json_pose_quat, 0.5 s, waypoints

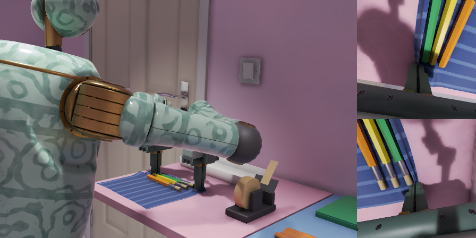R 526 -92 13, -1 0 -100, 100 0 -1, 2. L 509 94 13, 0 1 -100, -100 -2 0, 3. Base. Camera -295 -891 414, 66 73 -18, 74 -67 3
{"right": {"position": [0.526, -0.092, 0.013], "rotation": [0.005, -0.709, -0.705, 0.003], "gripper": 0.002}, "left": {"position": [0.509, 0.094, 0.013], "rotation": [0.002, -0.713, 0.701, 0.004], "gripper": 0.003}, "base": [0.000, 0.000, 0.000]}

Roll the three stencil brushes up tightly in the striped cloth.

{"right": {"position": [0.526, -0.093, 0.009], "rotation": [0.005, -0.708, -0.706, 0.004], "gripper": 0.000}, "left": {"position": [0.512, 0.095, 0.020], "rotation": [-0.004, -0.710, 0.705, 0.007], "gripper": 0.027}}
